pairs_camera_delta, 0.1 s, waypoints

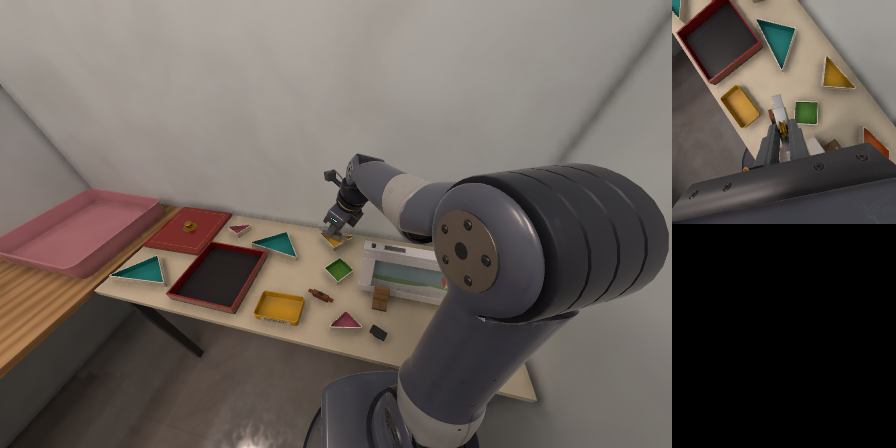R -8 16 641, -32 55 78, 53 -58 62, 15. Head -3 43. Camera 742, 0 -73 -68

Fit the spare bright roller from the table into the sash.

position x=+99 y=-10 z=-28 rotation rx=+0.1 ry=-6.8 rz=-6.8 grip=-15 | head pan=-0.3 tilt=+0.1
